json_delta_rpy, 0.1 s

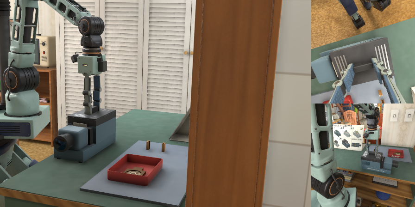R 347 -230 148, 1 0 -100, 36 93 0, 49. Camera 514 -1510 436, 4 98 -21, 100 -4 3

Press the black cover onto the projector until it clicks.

{"arm": {"position": {"x": 0.0, "y": 0.0, "z": 5.0}, "grip": 0.28}}
